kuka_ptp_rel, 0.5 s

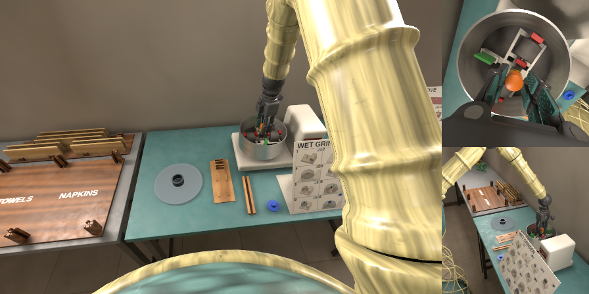R joints 130 -6 -13 96 23 -38 54, 789 -281 1030, 0 0 -100, -97 -23 0, 38. Torso joints 767. Base. Camera 130 -9 1616, 69 -8 -72, -12 -99 0

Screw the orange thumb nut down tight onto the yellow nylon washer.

PTP_REL {A1 1.34, A2 10.50, A3 10.50, A4 -0.07, A5 -25.03, A6 1.78, A7 -45.18}
